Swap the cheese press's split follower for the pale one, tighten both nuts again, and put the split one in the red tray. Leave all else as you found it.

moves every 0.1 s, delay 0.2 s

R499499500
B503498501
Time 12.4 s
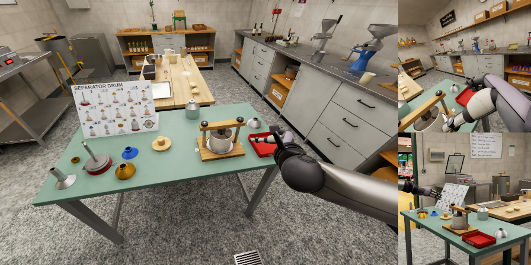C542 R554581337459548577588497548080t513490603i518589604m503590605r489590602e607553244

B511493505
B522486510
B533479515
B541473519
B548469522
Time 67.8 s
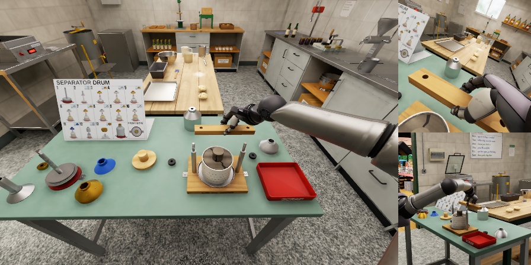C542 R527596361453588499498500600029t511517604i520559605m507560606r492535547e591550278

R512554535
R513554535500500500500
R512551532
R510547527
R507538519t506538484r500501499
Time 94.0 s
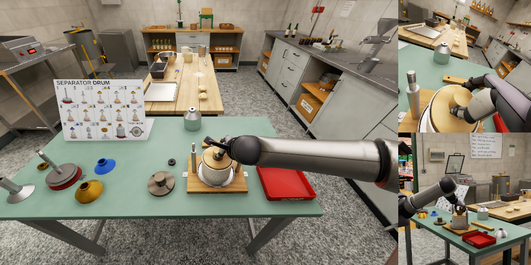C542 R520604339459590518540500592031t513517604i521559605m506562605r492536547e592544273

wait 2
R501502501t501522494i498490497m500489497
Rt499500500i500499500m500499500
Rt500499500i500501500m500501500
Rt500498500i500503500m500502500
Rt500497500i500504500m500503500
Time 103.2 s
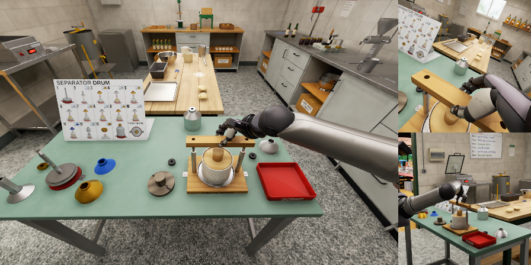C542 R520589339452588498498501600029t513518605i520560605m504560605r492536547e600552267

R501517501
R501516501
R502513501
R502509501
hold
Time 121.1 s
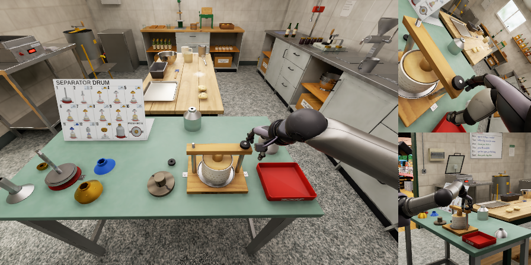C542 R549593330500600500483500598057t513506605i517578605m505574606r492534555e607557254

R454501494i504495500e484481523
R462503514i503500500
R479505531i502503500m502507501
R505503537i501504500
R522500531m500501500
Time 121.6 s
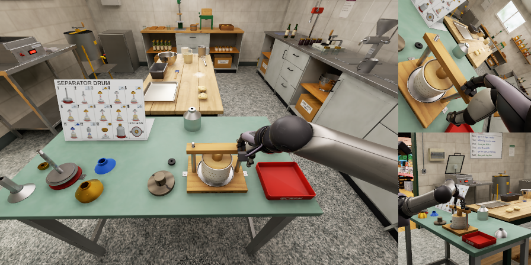C542 R536593329500600500482500598051t513506605i520568605m505571606r492534555e602551263

R523500521i500502500
R516501512
hold
R503501503
hold
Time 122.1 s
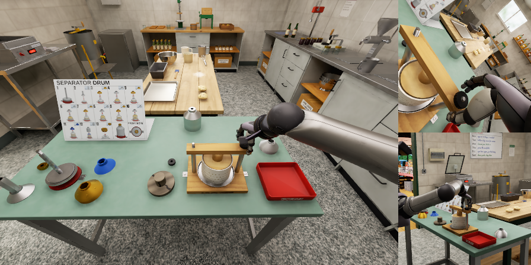C542 R542593339500600500482500598054t513506605i520573605m505573606r492534555e602552264

hold
hold
Rt500504500i500496500m500496500
Rt500505500i500495500m500495500
Rm500495500
Rt500504500i500495500m500495500
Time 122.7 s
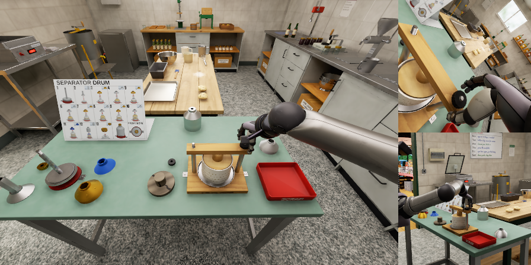C542 R542593339500600500482500598048t513509605i520570605m505570606r492534555e602552264

Rt500504500i500495500m500494500
Rt500504500i500495500m500494500
Rt500504500i500495500m500494500
Rt500504500i500494500m500494500
Rt500504500i500494500m500494500
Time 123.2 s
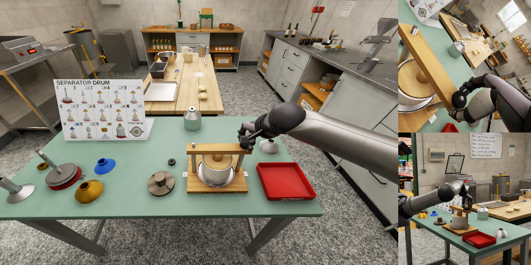C542 R542593339500600500482500598035t513514605i520562605m505562606r492534555e602552264

Rt500504500i500497500m500499500
Rt500505500i500500499m500500499
Rt500503499i499497499m500496498
Rt500507498i499494499m500493498r500500498
Rt500510498i499491499m500491498
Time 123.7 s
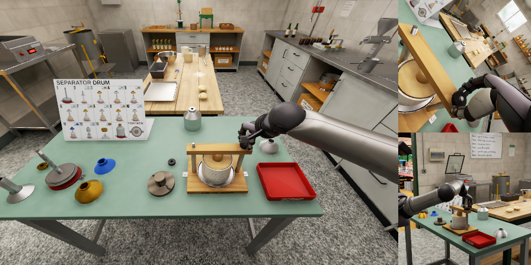C542 R542593339500600500482500598029t513518605i520560605m505560605r492534555e602552264

R501501501500503500500r500500497
R501501501500515500500t500511498m500493498
R500501501500530500500r500500498e488486510
R500501501500540500500t501511498r500500498
R501501501500544500500
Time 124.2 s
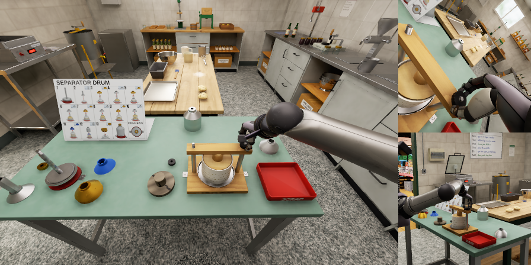C542 R542593339500600500503500600027t512518604i520558606m505559606r492534552e600550266

R501501501500545500500t503511498i499495499r500500498
R501501500500543499500e471480520
R501501500500530499500r500500498
hold
R501501500500505500500
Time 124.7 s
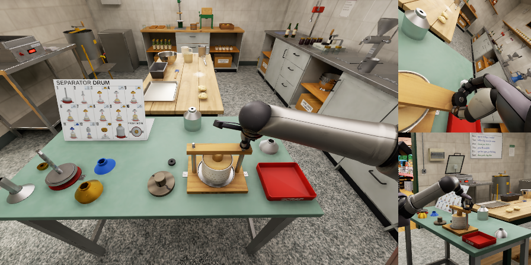C542 R542593339500600500556500583027t510519604i520558606m505559606r492534549e590543273

Rt506510498r500501499
hold
Rt505508499i499496499m500494498
Rt501503500i500498500m500498500
Rt499499500i500501500m500501500r500499501
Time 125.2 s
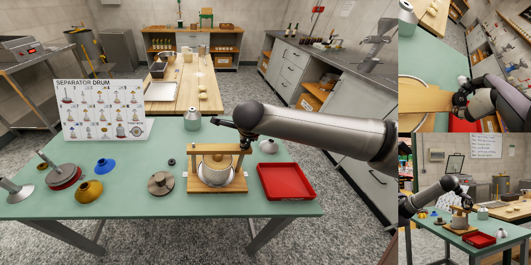C542 R542593339500600500559500581029t510518605i521559606m505561606r492534548e589542274

Rt499498500i500502500m500502500
Rt500496500i499503500m500503500
R502501501t500495500i500504500m500504500
Rt501493500i499511499m500508499r500500503
Rt502495500i499508499m500506499r500500504
Rr500500505
Ri500501500r500500504
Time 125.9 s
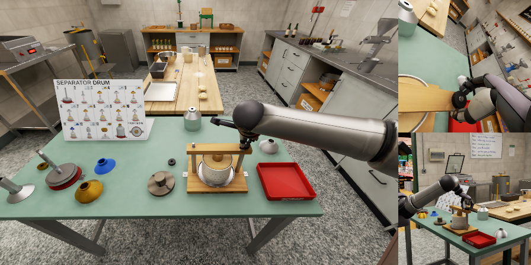C542 R542593339500600500559500580045t511511605i520569605m505569605r492534552e589542274

R501500501i500499500
R501497501
R500492501m500499500
R497483502500499500500
R492475503500497500500
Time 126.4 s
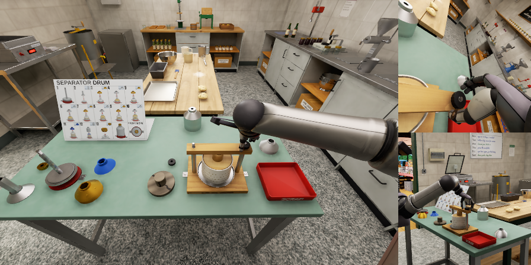C542 R542591339500600500559500580046t512510605i520569605m506569605r492534555e589542274

R480475506500494500500
R467480508500491500500e477488511
R453489511500490500500e468490519
R444496513500489500500e461491523
R439500514500489501500e456492524
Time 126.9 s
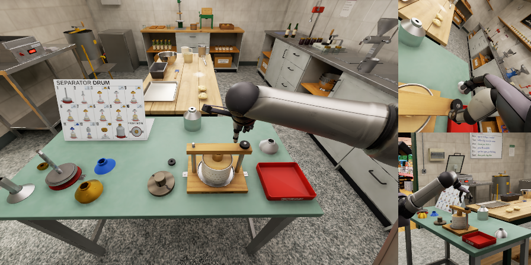C542 R529581342501600500550500586046t512510605i520568605m505568605r492534555e582537277

R438501513500489501500e453494523
R438501513500489501500e451497521
R438502513500489500500e449500519
R439503514500489500500e448503517
R441506513500489501500e450506515
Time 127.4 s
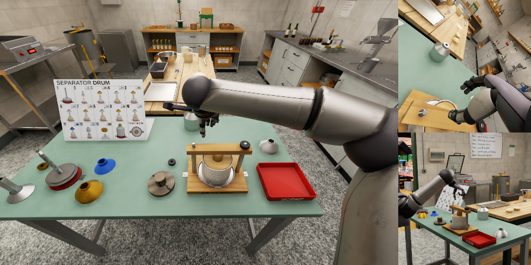C542 R501581347501600499535500594046t512510605i520568605m505568605r492534555e562536287

R449516511501489501500e458510513
R459528509501489501500
R471543507501489501500
R479554506500489501500
R484560505500489500500e489525513
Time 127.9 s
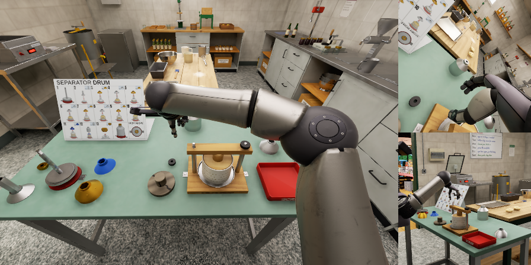C542 R482590351500600500521500598046t512510605i520568605m505568605r492534555e546541293

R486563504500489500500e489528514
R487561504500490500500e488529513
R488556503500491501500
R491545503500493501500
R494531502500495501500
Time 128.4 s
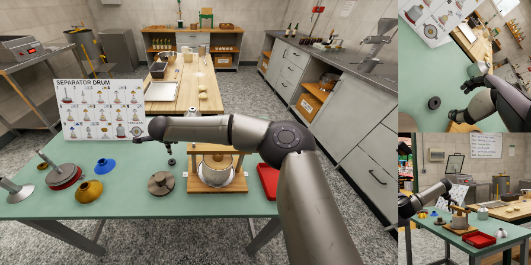C542 R475616352501600500505500600046t512510605i520568605m505568605r492534555e542553299

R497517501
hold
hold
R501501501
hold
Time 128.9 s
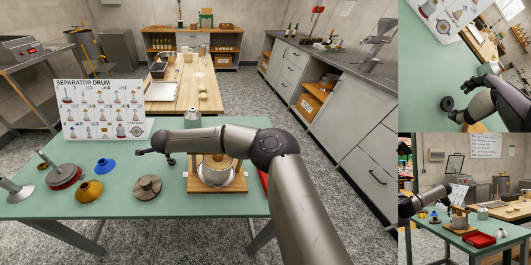C542 R473624353500600500500500600046t512510605i520568605m505568605r492534555e540556300

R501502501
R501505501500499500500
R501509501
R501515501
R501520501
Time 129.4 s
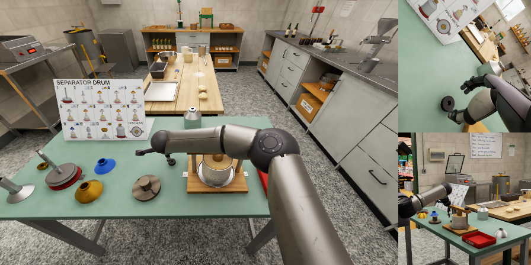C542 R473625353500600500500500600046t512510605i520568605m505568605r492534555e540557300

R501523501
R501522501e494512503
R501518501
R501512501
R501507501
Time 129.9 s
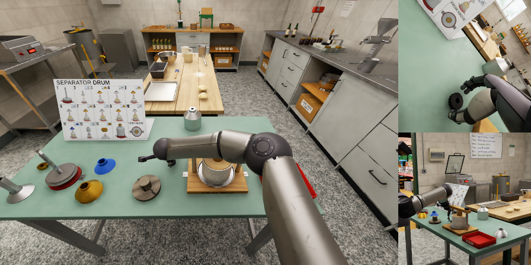C542 R473634353500600500499500600046t512510605i520568605m505568605r492534555e539562301

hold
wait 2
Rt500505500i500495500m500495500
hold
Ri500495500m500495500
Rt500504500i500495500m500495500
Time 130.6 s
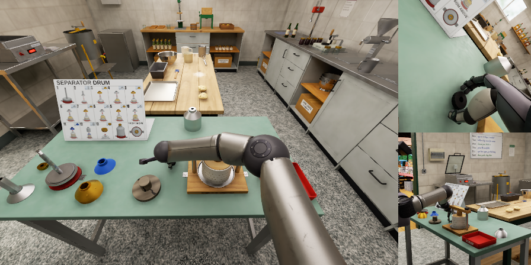C542 R473635353500600500500500600041t512512605i520566605m505566605r492534555e539562301

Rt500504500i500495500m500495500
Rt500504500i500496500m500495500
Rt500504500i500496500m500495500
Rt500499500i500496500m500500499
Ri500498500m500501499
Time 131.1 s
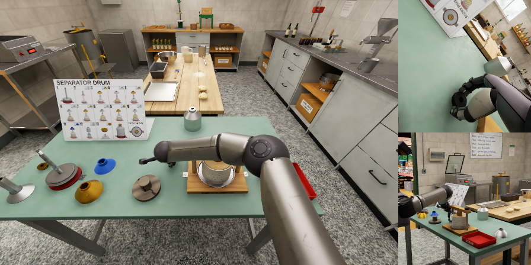C542 R473635353500600500500500600029t512517605i520559605m505559606r492534555e539562301

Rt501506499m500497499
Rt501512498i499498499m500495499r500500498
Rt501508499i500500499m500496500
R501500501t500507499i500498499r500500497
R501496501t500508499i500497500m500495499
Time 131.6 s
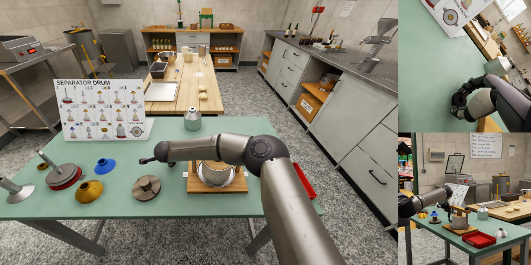C542 R473635353500600500500500600028t513518605i520558605m506559605r492534554e539562301

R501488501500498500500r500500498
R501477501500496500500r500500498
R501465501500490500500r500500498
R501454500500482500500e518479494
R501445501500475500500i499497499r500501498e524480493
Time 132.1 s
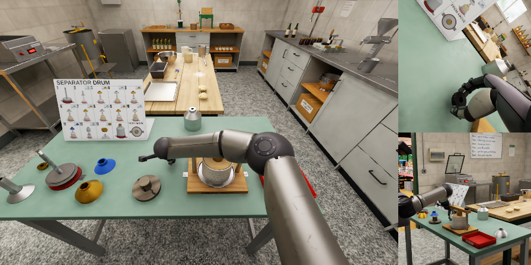C542 R473626353500600500492500600028t513518605i520558606m506559606r492534550e541558300

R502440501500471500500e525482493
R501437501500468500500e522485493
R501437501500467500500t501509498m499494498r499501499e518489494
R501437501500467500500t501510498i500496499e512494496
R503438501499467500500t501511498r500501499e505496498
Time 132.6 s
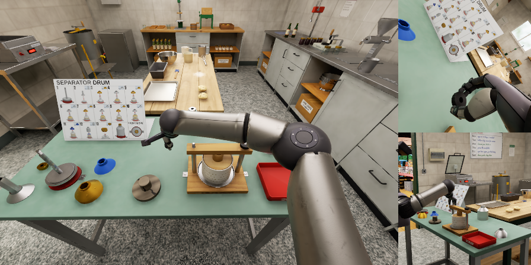C542 R473598353500600500449500586027t513518605i520558605m505559605r492535548e552551298

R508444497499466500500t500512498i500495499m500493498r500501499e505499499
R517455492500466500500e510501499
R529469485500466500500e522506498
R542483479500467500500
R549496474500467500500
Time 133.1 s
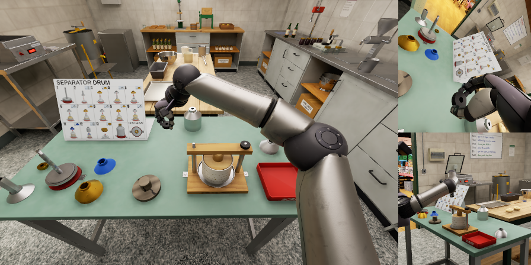C542 R479577349500600500413500550027t513518605i520558605m505558605r491536547e558552297

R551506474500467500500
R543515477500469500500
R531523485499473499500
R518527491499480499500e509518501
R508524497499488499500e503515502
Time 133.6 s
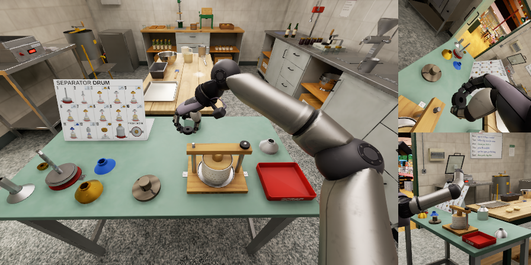C542 R496580339499600501400499510027t513518605i520558605m505558605r491536547e574559294

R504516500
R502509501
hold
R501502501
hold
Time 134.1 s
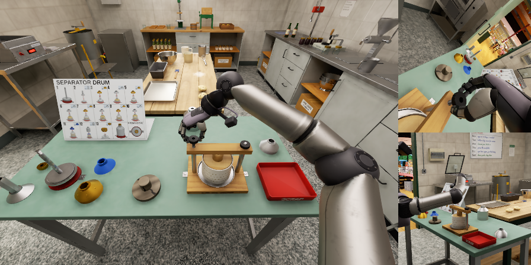C542 R498586338500600500400500499027t513518605i520558605m505558605r491536547e575563294

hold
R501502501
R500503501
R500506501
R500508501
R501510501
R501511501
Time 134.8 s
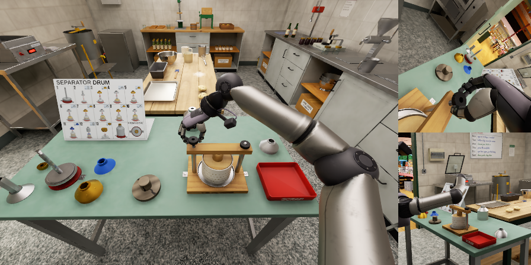C542 R498588338500600500400500499027t513518605i520558605m505558605r491536547e575564294

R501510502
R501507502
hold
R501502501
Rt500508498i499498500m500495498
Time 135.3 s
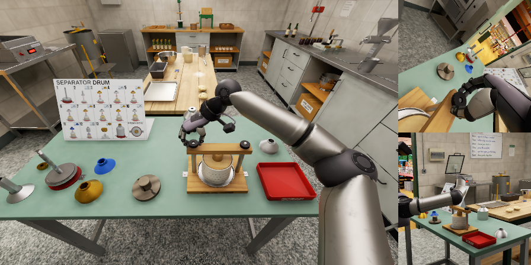C542 R498591338500600500400500499027t513518605i520557605m505558605r491536547e576565295

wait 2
R501502502500518500500t500509498
R501502502500537500500e516486488
R502501501500551500500
R502501501500554501500t500510498e512474485
R501501501500555501500t501511498i500497499m500493498
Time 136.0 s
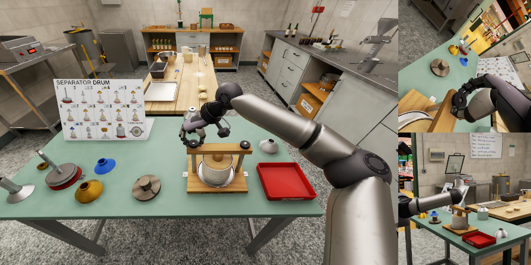C542 R498591338501600500409501541027t512518604i520558606m506559605r491536547e580562291

R501501501500552501500t501512498i499496499
R501501501500537501500t502511498e491478496
Rm499492497
R502501501500506500500
hold
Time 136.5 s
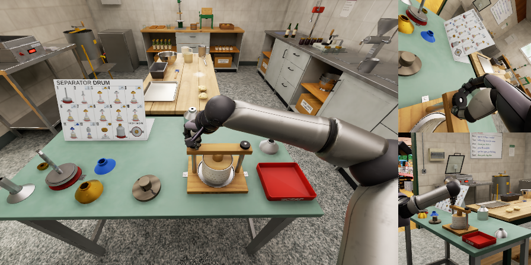C542 R498591338500600500445500584027t511518604i519558605m506559605r491536547e581552287

hold
Rt501508498i500497499m500494498
Rt500503500i500499500m500498500
Rt500499500i500501500m500501500
R501501501t500498500i500502500m500502500
Rt500497500i500503500m500503500
Rt500496500i500504500m500504500
Rt500489500i500512500m500511500r500499504
hold
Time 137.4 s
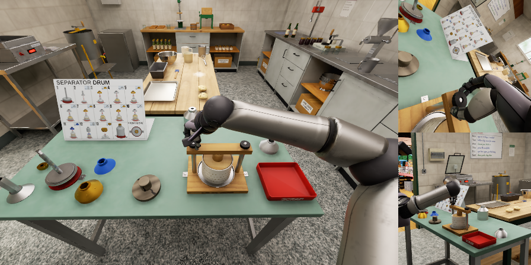C542 R498591338500600500446500584033t512516604i520561605m505562605r491536547e580551287

Rt501493500r500499504
Rr500499504
Rr500499504
hold
Rr500499502
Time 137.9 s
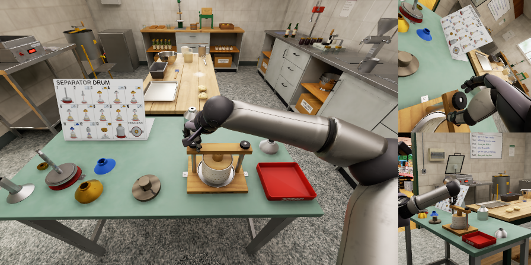C542 R498591338500600500446500584054t513506605i520572605m505572605r491535553e580551287

hold
hold
R505501496
R511501493
R521501495
R529501499
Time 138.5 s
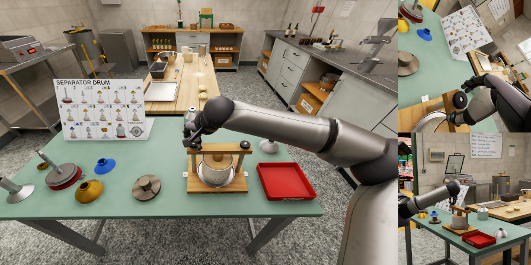C542 R500591336500600500446500584054t513505605i520572605m505572605r491533555e582551286

R528501495
R522501486
R507501476i500493500
R492501472i501491500e500495498
R476501476i502491500e488492507
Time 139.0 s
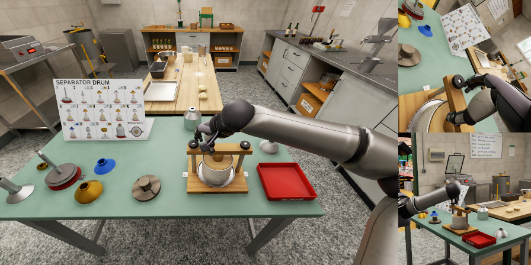C542 R508591332500600501447500585056t513505605i516577605m505572605r491533555e589552280

R465502484i505494501e478491515
R466503502i503501501
R476504517i501503501m502510502
R494505528i500504500m502513502
R512505532m501515502
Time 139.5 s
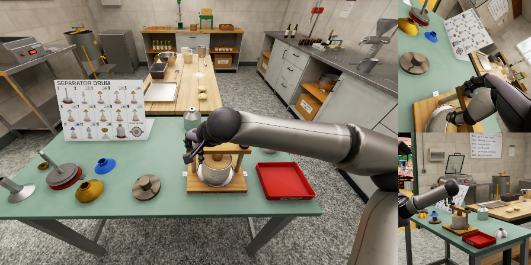C542 R497591329500600501446499584048t513505605i520569606m506563603r491533555e583550286

R528504526m499511501
R534502515m498504500
R530501498m499497500e519506487
R521501485i499495500m499495500e517504487
R507501476i499493500m499495500
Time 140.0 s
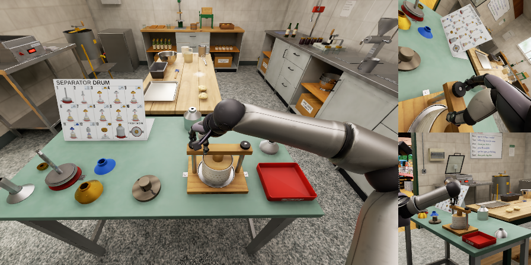C542 R507592335500600500446500584060t513505605i520579605m506577606r491533555e587552282

R491501472i501491501
R476501476i502491501
R465501484
R467502502i503502500
R475505517i501503500m503509501
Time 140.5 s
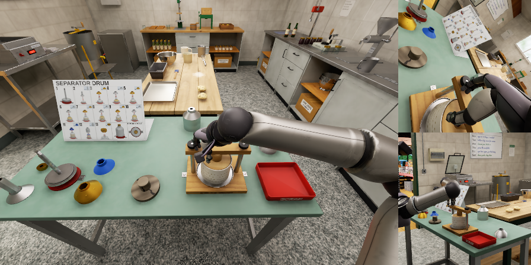C542 R502591327500600501447499585048t513505605i519568606m503565604r491533555e586551282

R494506528i501504500m502512502e487504512
R512506532i500503500m501515502e498509506
R527504527m500513501
R534502515
R530500498m498498500
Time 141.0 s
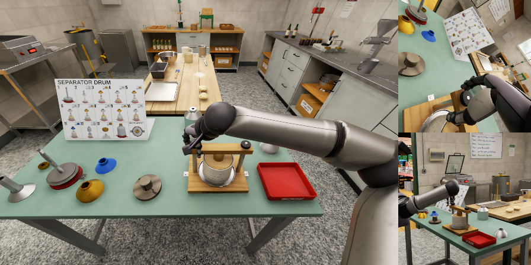C542 R502592336500600500446500584058t513506605i521575605m507578605r491533555e584552285

R521501485m498495500
R507501476i499493500m499494500
R491501472i500491500
R475501476i501491500e487491507
R465501484i505495500e478491515
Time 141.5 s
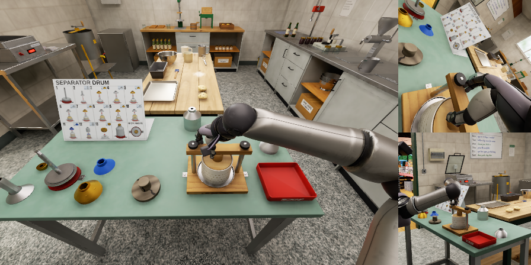C542 R507592330500600500447500585055t513505605i515573605m505573605r491533555e589552279

R466502502i504501500
R475505517i502503500m502510501
R494506528i500504501m502513502
R512505532m500515502
R528504526i500502500m499512501
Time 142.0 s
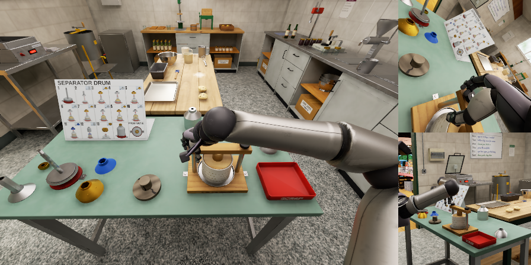C542 R497592332500600500446500584053t513506605i520572605m508572605r491533555e583550286

R534502514
R529501497m499498500e519506487
R521500485i499495500m499494500
R507501476i499492501
R491500471i500490501
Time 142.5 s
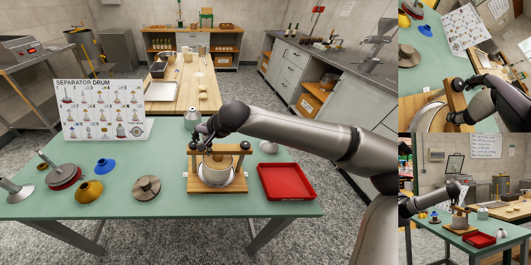C542 R508592334500600500447500585059t513505605i519579604m505575606r491533555e589553281

R473500471i501490501
R460501477e475487515
R460503499i503500500e469491521
R469505521i502503500m502506501e469497522
R491503535i501504500m501504500
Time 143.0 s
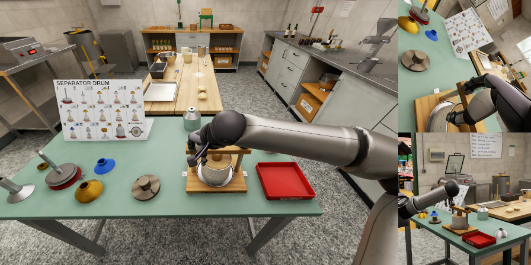C542 R498592326500600501447500585051t513505605i519568606m505570605r491533555e584550285

R509501536m500501500
R514500527
R510500517
R504501508
hold
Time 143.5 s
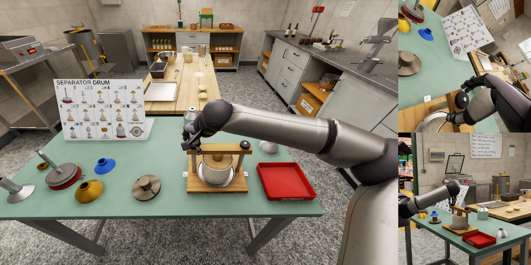C542 R498592338500600500446500584054t513506605i520572606m505573605r491533555e580552287

hold
hold
R501501501500480500500t500504500i500497500m500496500e504510502
R501500501500463500500t500505500i500496500m500495500
R502500502500465501500t500505500i500496500m500495500
R502500502500480501500t500505500i500496500m500495500
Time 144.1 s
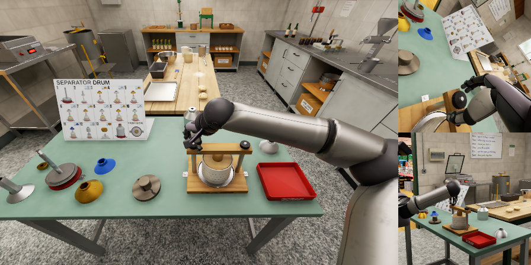C542 R498593338501600500431501572049t513508605i520570606m505570606r491533555e582555288

Rt500504500i500495500m500495500
Rt500504500i500495500m500495500
Rt500504500i500494500m500494500
Rt500504500i500494500m500494500
Rt499504500i500494500m500494500
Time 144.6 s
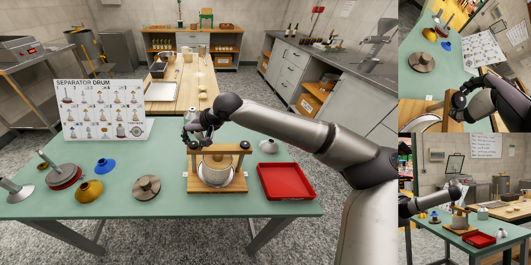C542 R498592338500600500419500559035t513514605i520563606m505563606r491533555e582557288

Rt499504500i500494500m500499500
Rt500505500i500499500
R502501501500503500500t500503499i499497499m500497499
R502502501500518500500t501507498i499495498m500494498r500501498e497490498
R501502501500535500500i499494498r500500497
